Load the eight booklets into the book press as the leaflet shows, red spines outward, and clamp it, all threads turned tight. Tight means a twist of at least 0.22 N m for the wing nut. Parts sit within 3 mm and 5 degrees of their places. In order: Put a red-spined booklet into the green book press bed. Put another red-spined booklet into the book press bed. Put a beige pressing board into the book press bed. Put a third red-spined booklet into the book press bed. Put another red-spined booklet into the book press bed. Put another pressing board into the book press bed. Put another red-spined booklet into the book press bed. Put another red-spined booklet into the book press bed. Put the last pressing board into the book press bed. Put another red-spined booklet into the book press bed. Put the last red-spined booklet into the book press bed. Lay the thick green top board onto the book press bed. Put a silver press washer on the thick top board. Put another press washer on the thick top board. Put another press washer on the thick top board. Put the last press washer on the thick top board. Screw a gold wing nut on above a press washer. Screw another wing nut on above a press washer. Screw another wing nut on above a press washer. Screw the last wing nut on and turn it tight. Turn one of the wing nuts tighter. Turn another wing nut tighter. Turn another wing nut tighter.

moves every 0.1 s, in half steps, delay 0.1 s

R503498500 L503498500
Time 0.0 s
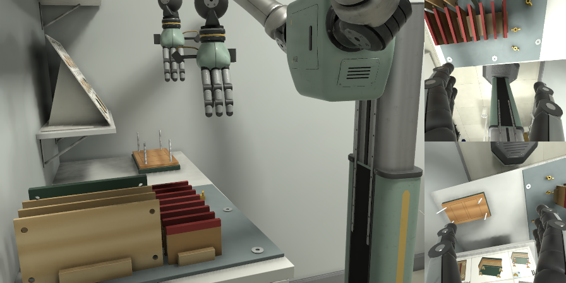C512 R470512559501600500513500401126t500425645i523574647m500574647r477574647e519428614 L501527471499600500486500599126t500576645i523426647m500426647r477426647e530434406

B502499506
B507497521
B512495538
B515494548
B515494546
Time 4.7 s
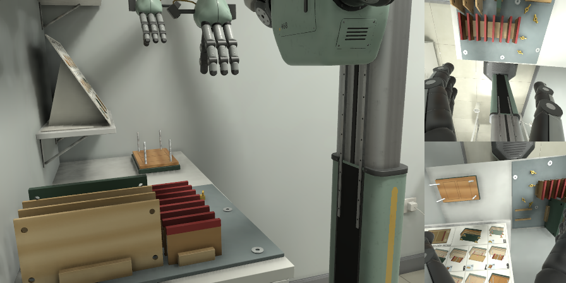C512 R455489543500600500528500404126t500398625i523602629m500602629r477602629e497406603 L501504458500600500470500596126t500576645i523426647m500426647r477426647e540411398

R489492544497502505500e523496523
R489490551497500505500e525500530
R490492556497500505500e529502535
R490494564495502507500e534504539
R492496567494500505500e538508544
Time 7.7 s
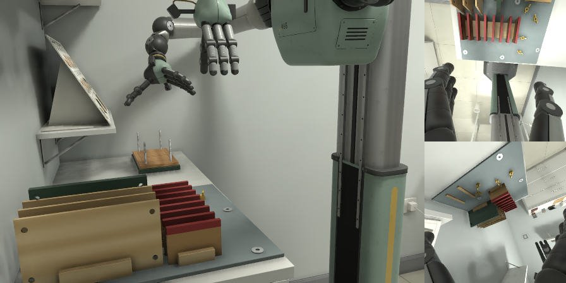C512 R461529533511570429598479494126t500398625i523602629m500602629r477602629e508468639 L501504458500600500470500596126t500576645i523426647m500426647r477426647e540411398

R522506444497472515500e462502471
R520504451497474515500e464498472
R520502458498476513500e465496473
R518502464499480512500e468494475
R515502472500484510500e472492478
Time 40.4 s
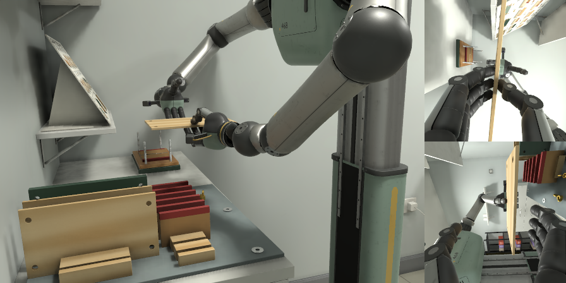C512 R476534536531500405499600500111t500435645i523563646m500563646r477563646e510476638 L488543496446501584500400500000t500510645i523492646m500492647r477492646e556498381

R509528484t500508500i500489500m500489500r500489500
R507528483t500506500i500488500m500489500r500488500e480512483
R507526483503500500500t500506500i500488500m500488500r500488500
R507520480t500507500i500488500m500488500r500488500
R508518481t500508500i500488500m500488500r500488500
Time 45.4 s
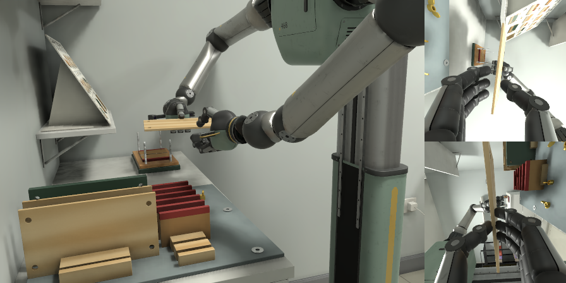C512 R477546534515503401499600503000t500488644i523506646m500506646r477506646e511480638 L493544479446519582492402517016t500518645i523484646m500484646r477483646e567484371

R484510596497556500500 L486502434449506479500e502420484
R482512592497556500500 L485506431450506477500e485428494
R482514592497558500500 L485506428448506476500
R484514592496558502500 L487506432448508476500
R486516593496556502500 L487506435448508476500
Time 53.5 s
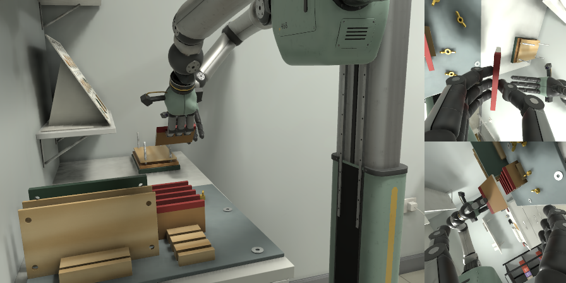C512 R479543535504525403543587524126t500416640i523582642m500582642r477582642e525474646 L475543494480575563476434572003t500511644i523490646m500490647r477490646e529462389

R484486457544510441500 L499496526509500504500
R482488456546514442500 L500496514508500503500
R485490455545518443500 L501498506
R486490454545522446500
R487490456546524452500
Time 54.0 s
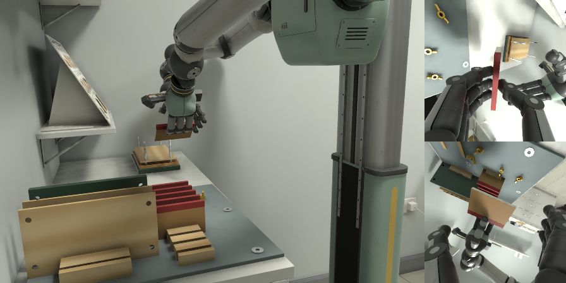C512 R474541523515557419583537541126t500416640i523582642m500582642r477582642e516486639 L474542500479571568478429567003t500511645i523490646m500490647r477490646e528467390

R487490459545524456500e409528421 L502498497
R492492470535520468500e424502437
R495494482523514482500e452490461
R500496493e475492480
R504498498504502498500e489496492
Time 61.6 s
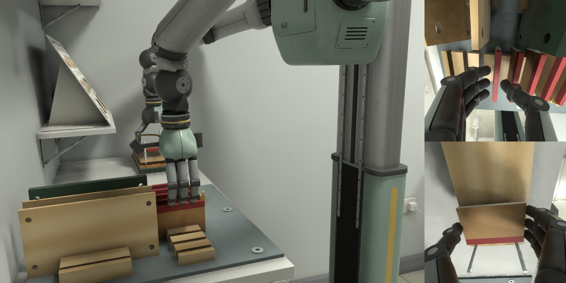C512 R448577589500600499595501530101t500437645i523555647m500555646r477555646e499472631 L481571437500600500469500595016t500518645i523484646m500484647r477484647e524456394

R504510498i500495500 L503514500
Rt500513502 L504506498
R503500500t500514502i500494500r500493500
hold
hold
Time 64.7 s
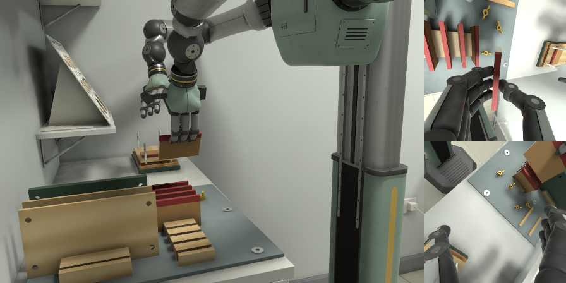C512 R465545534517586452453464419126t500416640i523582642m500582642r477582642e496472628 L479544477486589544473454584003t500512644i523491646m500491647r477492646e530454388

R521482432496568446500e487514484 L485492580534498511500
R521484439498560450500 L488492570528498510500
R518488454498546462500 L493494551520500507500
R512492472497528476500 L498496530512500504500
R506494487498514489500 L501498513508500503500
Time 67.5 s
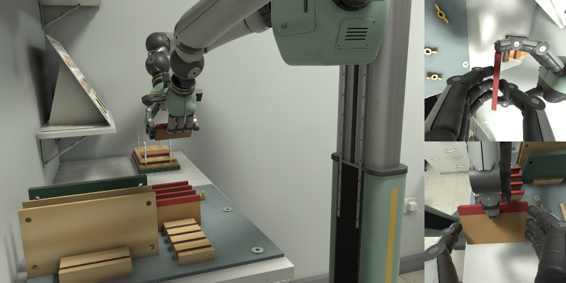C512 R473547509523575438405502468104t500436645i523558646m500557646r477557646e491482619 L474542500478571568478429567003t500512644i523491646m500491647r477491646e528467390

Rt500508502i500493501m500493501r500493501
Rt500518503i500486501m500486501r500485501
Rt500527502i500482501m500482501r500482501
Ri500484501m500484501r500484501
Rt500529500i500482500m500482500r500482500
Rt500527500i500484500m500484500r500484500 Lt500488494i500507497m500508496r500507497
Rt500525500 Lt500499500i500501500m500501500r500501500
Rt500523501i500486500m500486500r500486500 L502496497t500501500i500499500m500499500r500499500
Rt500520501i500488500m500487500r500487500
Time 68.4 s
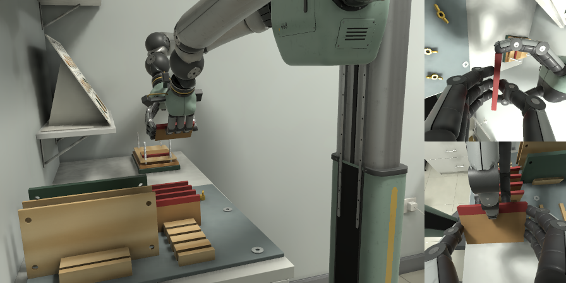C512 R473547509523575438405503468099t500438645i523555647m500555647r477555647e490482619 L474542500478571568478429567004t500513645i523491646m500491647r477491647e528467390

Rt500518502i500489501m500489501r500489501 L503492492t500500499i500499500m500499500r500499500
Rt500516502i500491501m500491501r500491501 L506484485t500500499i500499500m500499500r500499500
Rt500514502i500493501m500492501r500492501 L509474470497500500500t500503500i500496500m500496500r500496500
Rt500513501m500493500r500493500 L510466448494500501500t500503500m500497500
R497500522500484514500t500512501 L501472425487498501500t500502500m500496500r500496500e530454472
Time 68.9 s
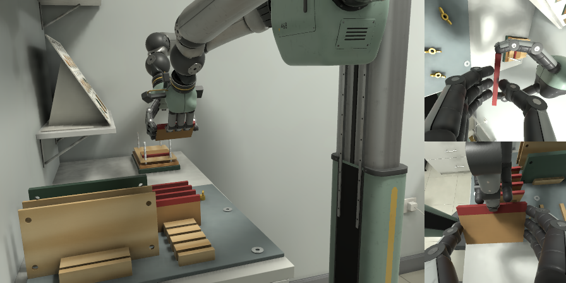C512 R473548509523575438405503468100t500437645i523555647m500555647r477554647e491482620 L475539496478571567478430568008t500515644i523488647m500489647r477489647e531465388

R485504560501456537500i500493500r500493500 L491490405477496501500t500501500i500498500
R474504589502436553500t500512502i500494500m500494500r500494500 L480506393470496501500
R471506600501428557500t500511502i500495500 L474514387466496500500
R471506597503426556500t500510502m500495501r500495501 L473516388464496499500
R470506599505424552500i500496501m500496501r500496501 L472518383463496501500
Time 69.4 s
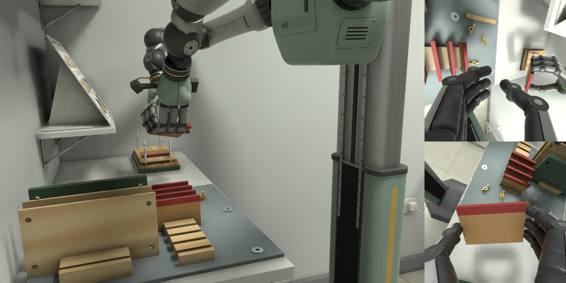C512 R468549526520582447431474432101t500436645i523555646m500554646r477554646e494476625 L471537470475583550476445580014t500517645i523485647m500485647r477485647e538454382

R474506596505422548500t500509502 L474516384463496501500
R474506596507420546500 L472516383463496501500e493470510
R472506595508420545500t500512502i500494500m500494500r500494500e512476514 L474516384463496501500e486474517
R472506595508418540500t500514502i500493500m500493500r500493500 L473516386464496499500e484480516
R472504595511416537500t500515502m500492500 L471518392465496497500
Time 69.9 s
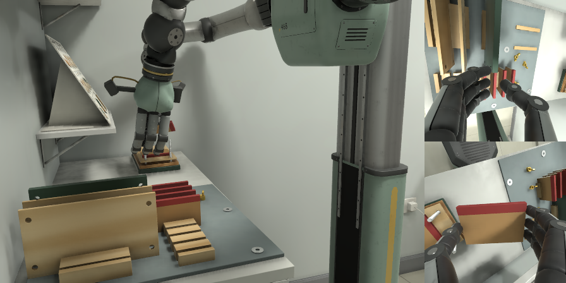C512 R459551553514592463510461408101t500436645i523555647m500555647r477555647e499469632 L464542437474595518473475593014t500517645i523485647m500485647r477485647e538447383

R474508596512414535500t500514502m500493500 L466522395467496499500
R472506595513414531500t500513502m500494501 L457526416476496500500
R473506598515412528500t500512502i500495501r500495501 L445532439484498501500
R471506597514412525500t500511502m500495501 L446530465492500501500
R471506597516410523500 L459522481
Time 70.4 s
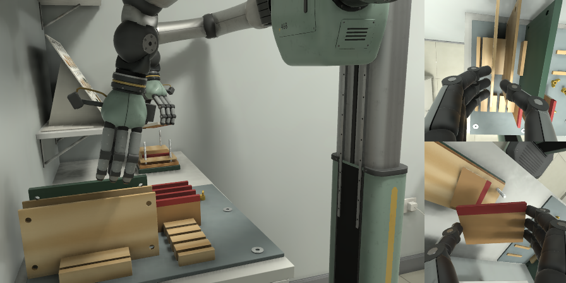C512 R450554580508598481582483446101t500436645i523555646m500554646r477554646e503466635 L453549411476597493469499595014t500517645i523485647m500485647r477485647e531447388

R476508590516416519500t500512502m500494500r500494500 L476512493
R479514583517422514500t500514502i500493500m500493500r500493500
R482524568515436510500t500515502m500492500
R487538550511452508500t500514502e493500495
R493550527507470505500t500513502m500493501e487506491
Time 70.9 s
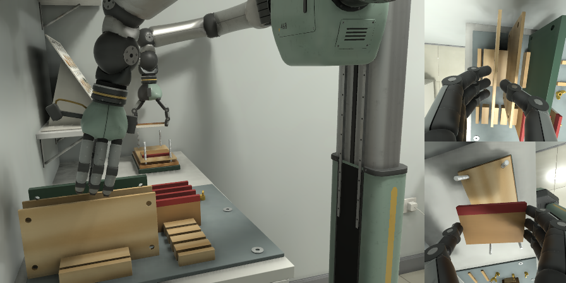C512 R442558605502600497599499517101t500436645i523555646m500554646r477554646e505466636 L446552409476597492470500595014t500517645i523485647m500485647r477485647e527449392

R495560511503486502500t500512502i500494501m500494501
R502558501i500495501r500495501
R503538500t500511502
R503520500m500494500r500495500
R504506498t500513502i500494500r500493500
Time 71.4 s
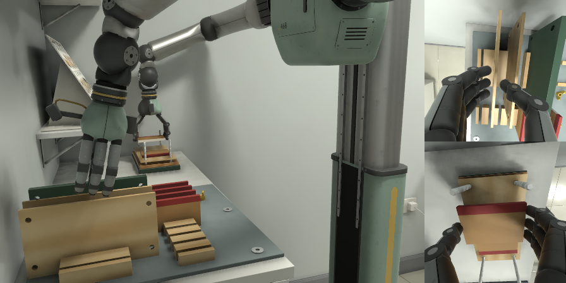C512 R441572609501600500595499530101t500437645i523555647m500555647r477555647e503468634 L446553409476597492470500595014t500517645i523485647m500485647r477485647e527449392

Rt500514502i500493500m500493500
hold
Rt500513502
Rt500512502i500495501m500494501r500494501
Rt500511502m500495501r500495501
R502496497 L504500498
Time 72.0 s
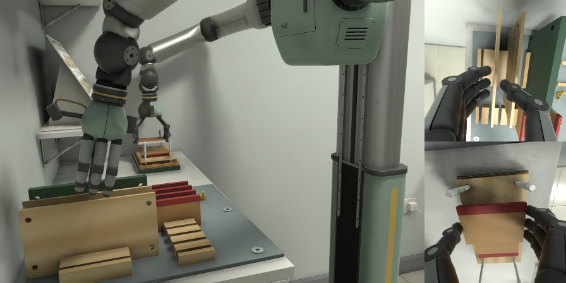C512 R441574609500600500595500530101t500436645i523555647m500555646r477555647e502469634 L446552409475597492469500595014t500517645i523485647m500485647r477485647e527449392

Rr500494500
Rt500514502i500493500m500493500r500493500
Rt500515502m500492500r500492500
R503496500
R503498500t500513502m500493501r500494501 L502500497
R504504498t500512502i500494501m500494501 L500508497
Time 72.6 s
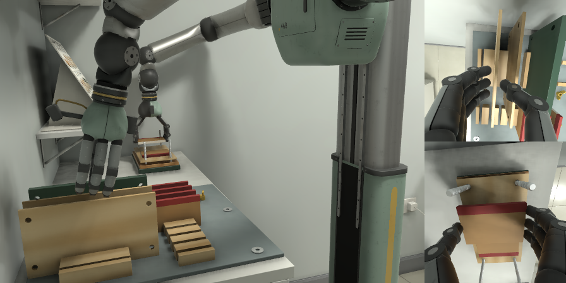C512 R441573609500600500595500530101t500437645i523555646m500554646r477554646e502469634 L446553409475597492469500595014t500517645i523485647m500485647r477485647e527449392

R506514499502498501500t500511502 L500518497
R506526499r500494500 L498526496
R507532500502498501500t500513501 L498528496
R506526499t500514502 L495526497
R504512501 L497522498
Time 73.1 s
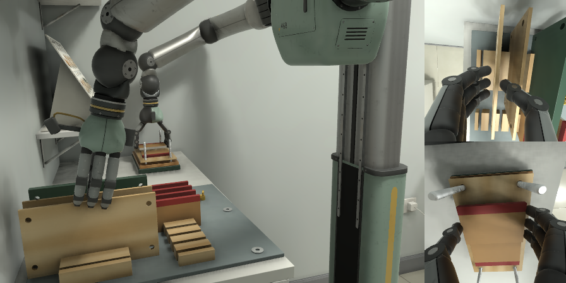C512 R442580609500600501595500532101t500437645i523555647m500555647r477554646e502471633 L445559408476597492469500595014t500517645i523485647m500485647r477485647e525453393

R503502500499500502500t500513502 L500516497
Rr500493501 L501508498
hold
hold
hold
Rt500506501i500497500m500497500r500497500 L503500500t500497500i500503500m500505499r500504499
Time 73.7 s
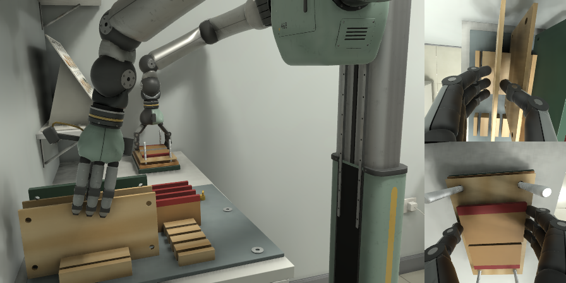C512 R442581609499600501595500532101t500437645i523555647m500555647r477555646e502471633 L444562408475597492470500595014t500517645i523485647m500485647r477485647e524455394

R501496498t500499500i500500501m500499500r500500499 Lt500496500i500505500m500506499r500506499
Ri500501500m500501500r500501500 L501500498t500496500m500506500r500506500
R503494500i500501500m500501500 L501500498t500496500i500505500m500505500r500505500
R504488498t500499500i500501500m500501500r500501501 Lt500496500i500505500m500505500r500504500
R504480498i500501500m500502500r500501500 L504498498t500496500i500505500m500505500r500505500
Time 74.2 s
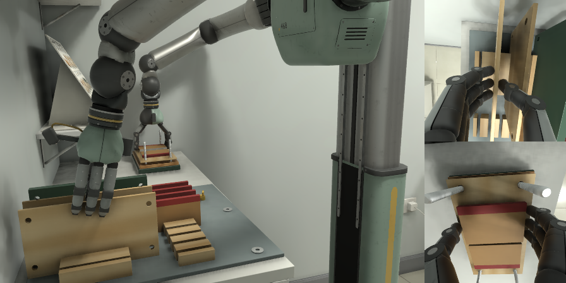C512 R442580609499600501595500532104t500435645i523557647m500556646r477556646e502471633 L444562408475597492470500595004t500513645i523490647m500491647r477491647e524456394

R503466500t500495500i500505500m500505500r500505500 L506496499t500501500i500505500m500501500r500501500
R503452500t500495500i500509500m500509500r500509500 L506494499t500491496i500504498m500505498r500504498
R504438498t500497500m500509500r500509500 L504488498t500481490i500508495m500510495r500509495
R504428498t500500501 L501478498t500473485i500511493m500513493r500513493
R507430493498496499500t500501500 L503460500t500475486i500512494r500512494
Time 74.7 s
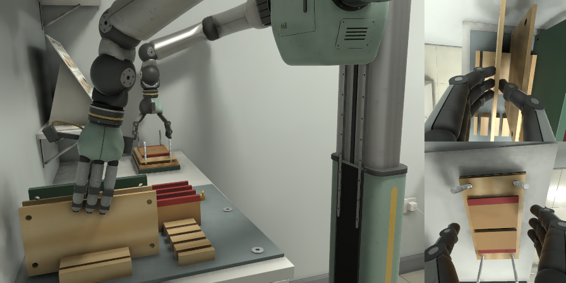C512 R442568609499600501595501532118t500430645i523565647m500565647r477565647e504468636 L444561408476597492469500595001t500512644i523493646m500493647r477493646e524455394

R508436489494494498500t500501500 L509444501m500513494
R511444481488488496500t500501500 L524436504
R517456473483482496500 L544440511
R521464463479476495500 L568440518
R522472454475472494500 L589444526e549460466
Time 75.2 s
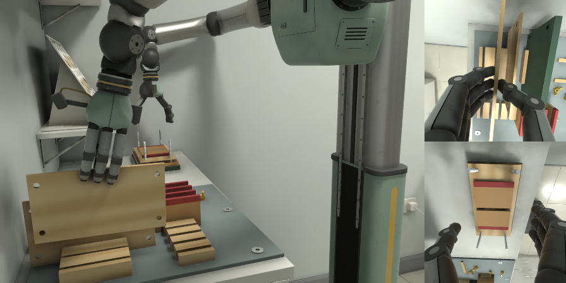C512 R444554604502600490591502542118t500432645i523566647m500567647r477566647e508464639 L450546410475597492469500595000t500511644i523493646m500493646r477493646e529447390

R524478451469470495500 L601446527e553462466
R524482451467470499500 L603448528e553468469
R526484450466468500500 L601448530
R526484450464468502500 L597450532503498500500
R526482450466470503500 L588458538508498503500
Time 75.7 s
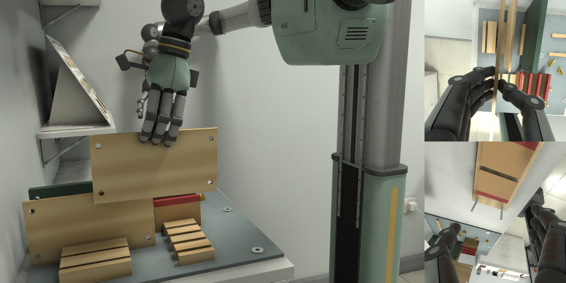C512 R451549590511592463575516564118t500432645i523566647m500567647r477566647e510463640 L477532419474596492469500595000t500510644i523492646m500493646r477493646e545437380

R524482448465472505500 L572470543515498506500
R525484447464472506500 L554482552522498511500
R526484450464474509500 L533496560530498513500
R526484450463474511500 L518510569539498518500e552540471
R526484450463476511500 L507518573544498521500
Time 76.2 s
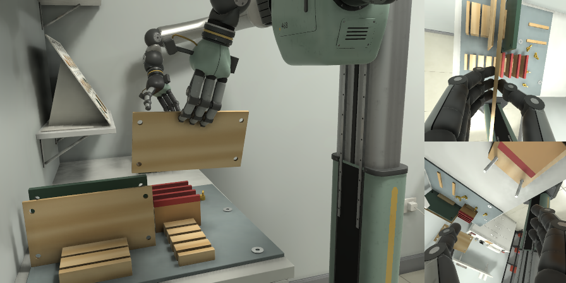C512 R457544576519577439556543571118t500432645i523566647m500567647r477566647e512464641 L491527434465593510469478592000t500510644i523492646m500493646r477493646e560439373

R527484448462476512500 L503520576547498521500
R527484448461478514500 L502518577549498520500
R526484450461480514500 L500518576549500520500
R526486450460482516500 L500520576549500520500
R526486450461484517500 L499520575549500517500
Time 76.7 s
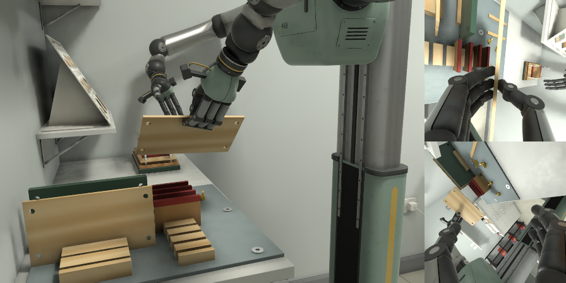C512 R464540561527553420534573560118t500432645i523566647m500567647r477566647e513466641 L490533456449573546476437573000t500510644i523493646m500493646r477493646e572455367

R527486448460486518500 L499522575550500516500e493558503
R527486448460488518500 L500522576552502517500
R526486450460490518500 L499522575549504517500
R527486448459492520500 L499524578550506516500
R526486450461494521500e493516493 L498524577550506516500
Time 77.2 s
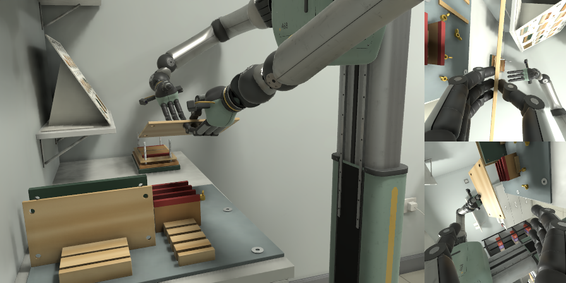C512 R471536547531525408514594531118t500432645i523566647m500567647r477566647e513469641 L489538477442538572488409539000t500510644i523493646m500493646r477493646e569472368

R524488456465496519500 L499524575548506514500t500477487m500514493r500513494
R519488462470498515500 L499522570545506512500
R516494474479498509500 L502516553533506509500
R510494485488500506500 L503510534523504506500
R506496492495500504500 L502502514
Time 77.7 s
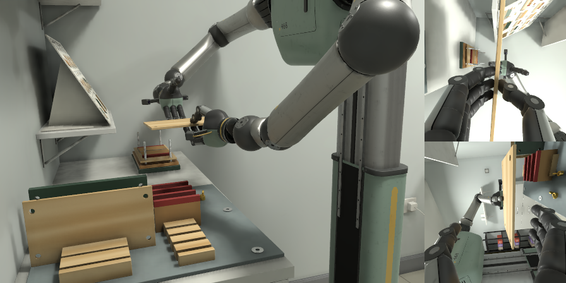C512 R475533537532504405500600504118t500432645i523566647m500567647r477566647e511474639 L488543495445503583499400503000t500510644i523493646m500493646r477493646e557495379

L505500503
hold
hold
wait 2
R503500500
hold
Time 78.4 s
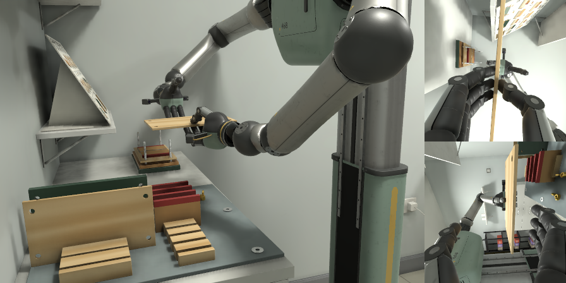C512 R476533536532503405499600503118t500432645i523566647m500567647r477566647e511475639 L488543496445500583500400500000t500510644i523493646m500493646r477493646e557498381

hold
R503498500
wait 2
R502502497t500504500i500497500m500496500r500496500
R503508492t500507500i500494500m500493500r500493500
R505516486501500498500t500510500i500491500m500490500r500490500
R505522482501498498500t500510500i500490500m500489500r500489500
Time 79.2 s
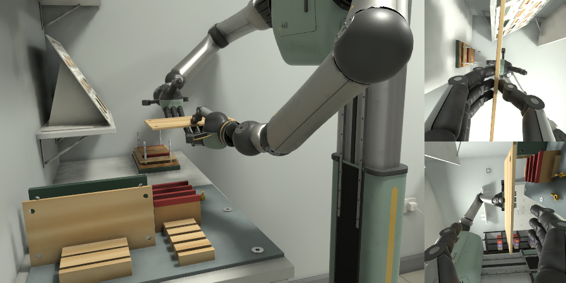C512 R476534536532503405499600503111t500435645i523563647m500563647r477563647e510476638 L488543496445500583500400500000t500510644i523493646m500493646r477493646e557498381

R508526479t500508500i500489500m500489500r500489500
R506526477503498500500t500506500i500489500m500489500r500488500
R506524477503498500500t500506500i500489500m500488500r500488500
R509520477t500507500i500489500m500488500r500488500
R508516479501500498500t500508500i500489500m500488500r500488500
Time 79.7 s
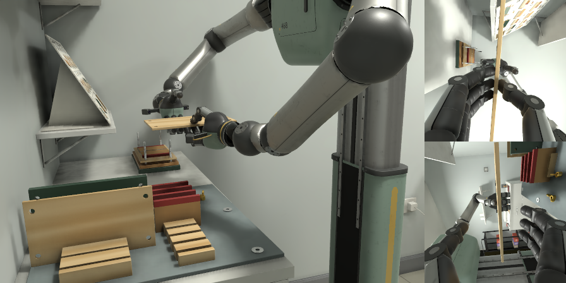C512 R477541531534504406500600504084t500445645i523548647m500547647r477546647e507480635 L488543496445500583500400500000t500510644i523493646m500493646r477493646e557498381

R508512479t500509500i500488500m500488500r500488500
R508506481t500509500i500488500m500488500r500488500
R510502482t500510500i500488500m500488500r500488500
R506500487t500510500i500488500m500488500r500488500
R506500492t500510500i500488500m500488500r500488500
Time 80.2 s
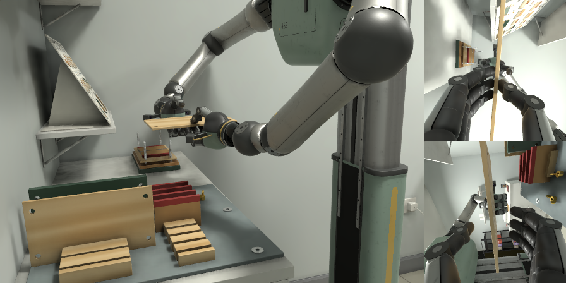C512 R478544525534504406501600505056t500456645i523531647m500530647r477529647e505483632 L488543496445500583500400500000t500510644i523493646m500493646r477493646e557498381

Rt500511500i500488500m500489500r500490500
Rt500512500i500494500m500495500r500495500
Rt500513500i500494500m500495500r500496500
Rt500513500
Ri500499500m500499500r500499500
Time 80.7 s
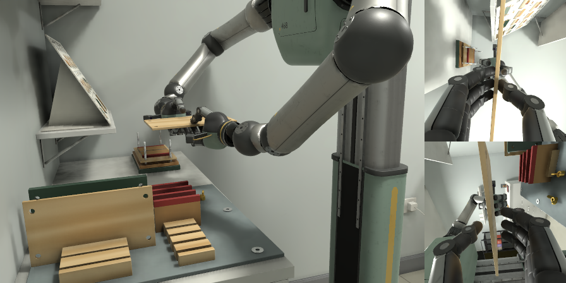C512 R479544524534504406501600505028t500471646i523517647m500517647r477517647e505484632 L488543496445500583500400500000t500510644i523493646m500493646r477493646e557498381

Rt500507498i500496499m500496499r500496499
Rt500502500m500498500r500498500
Rt500504500i500494500m500495500r500495500
Rt500504500i500495500m500496500r500496500
Rt500505500i500495500m500495500r500495500
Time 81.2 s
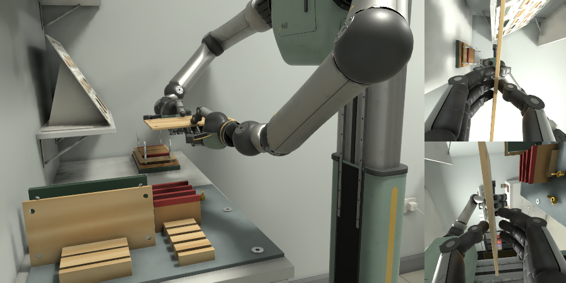C512 R479544524534504406501600505015t500481645i523512646m500513647r477513647e505484632 L488543496445500583500400500000t500510644i523493646m500493646r477493646e557498381

Rt500506500i500495500m500495500r500495500
Rt500505500i500495500m500495500r500495500
Rt500505500i500496500m500495500r500495500 L503498500502500501500
Rt500507497i500497498m500497498r500497498
Rt500516492i500492496m500493496r500493496
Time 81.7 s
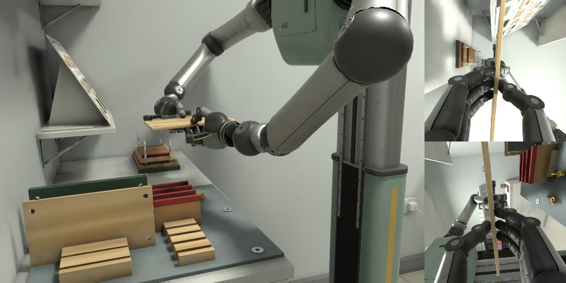C512 R479544524534504406501600505004t500486646i523507647m500507647r477507647e505484632 L488543496445500583500400500000t500511644i523493646m500493646r477493646e557498381

Rt500525485i500488493m500489493r500489493
Ri500487493m500488494r500488494
Rt500524486i500486493m500488494r500487494
Rt500523487i500486494
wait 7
Lt500488495i500506498m500508497r500507497
L502498497t500499500i500501500m500501500r500501500
L503498495t500501500i500499500m500499500r500499500
L506498495
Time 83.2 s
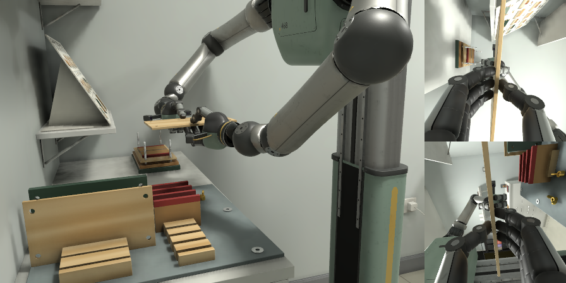C512 R479544524534504406501600505000t500488644i523506646m500506646r477506646e505484632 L488543496445500583500400500002t500512645i523492647m500492647r477492647e557499382

L512500486t500500499i500499499m500499499r500499499e503490492
L517500475t500500499i500499499
L523498457496500499500t500504500i500494500m500495500r500495500
R502498504500502500500 L526500445489502495500t500507500i500493501m500492500r500492500
R498502530499518502500 L514500446475502490500t500505500m500493500r500494500
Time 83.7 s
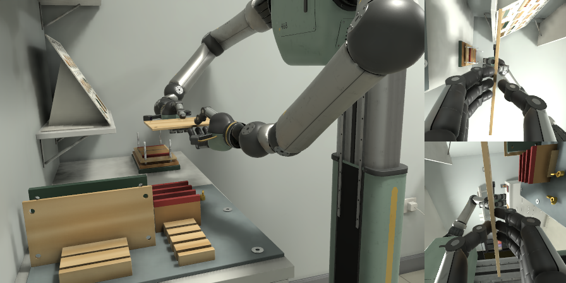C512 R479544525534504406501600505000t500488644i523506646m500506646r477506646e505484632 L492543489445502583499400502008t500514644i523488646m500489646r477489646e560495378

R492506560499536502500 L498502450462502485500t500502500m500496500
R487510584499546502500 L489502453453504479500
R486510590499550502500 L485504455450504477500
R486512590497552500500 L482504453449504479500e484420489
R486510586496552502500 L480504452449506479500
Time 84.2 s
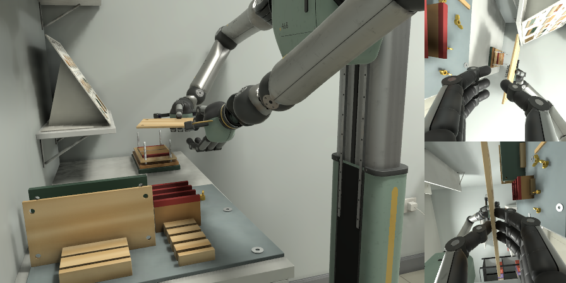C512 R474547543498505400501600505000t500488644i523506646m500506646r477506646e518478642 L490545475450542576483409539016t500518644i523484647m500484646r477484646e566476370

R485512587496554502500 L478506451448508476500
R486512586496552502500 L481506455450508474500
R486514586496552502500 L481506455450508474500
R486516586496552502500 L479506456448508476500
R486520586496554502500 L479506456450508474500e404430560
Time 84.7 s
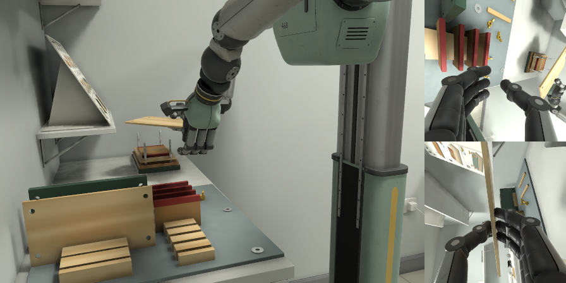C512 R468550567451503413501600503000t500488644i523506646m500506646r477506646e525476646 L485548461468581549470442576016t500518644i523484647m500484646r477484646e553458373

R485522585496554502500 L479508456451508473500e401432572
R484524582496554502500 L481510455451508473500
R484524582496552502500i500485492m500488495 L482514460454510475500
R484526582496554502500e523546494 L484528467462508478500
R483526576498552503500e535548495 L490544476473506483500
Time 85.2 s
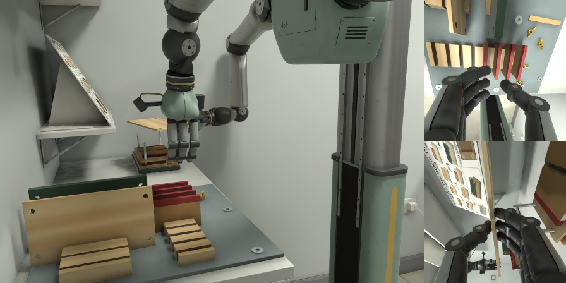C512 R462557591416501445501600500000t500488644i523506646m500506646r477506646e529484644 L479551449492599511468487594016t500518644i523484647m500484646r477484646e529442390

R489532558499540502500e537548492 L498560486484504489500
R492536539499528502500e529546486 L502566494
R497534518500516500500e522542486 L504558498498500499500
R500526503 L504538498
R503514500 L502516501
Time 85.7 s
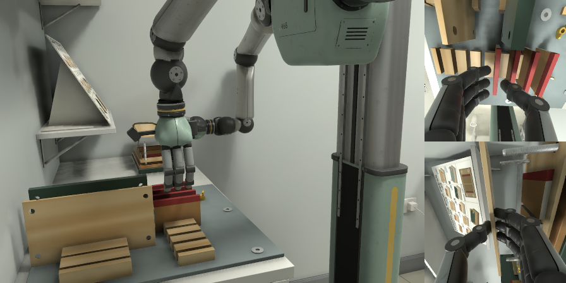C512 R459566604405500470500600500000t500488644i523505646m500506646r477507646e537496642 L478566446500600500469500595016t500518644i523484647m500484646r477484646e519449401

hold
hold
hold
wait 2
L504500498
R504496498
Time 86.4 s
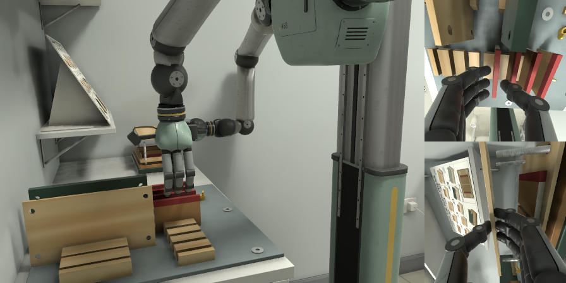C512 R459567604405500470500600500000t500488644i523505646m500506646r477507646e538497642 L478567446500600501469499595016t500518644i523484647m500484646r477484646e518451402

hold
hold
hold
R500498497 L501510498
R497498498e507502500 L501522498
R494498498498500499500e506498502 L501528498
